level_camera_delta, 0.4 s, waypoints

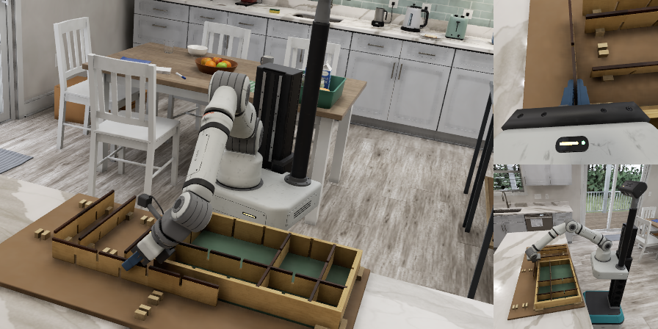R -190 771 1228, -61 77 21, 33 0 94, 6. Base. Camera 835, 4 38 93, 99 -11 0

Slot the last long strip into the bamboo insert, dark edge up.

R511424506500511500494 B500500500
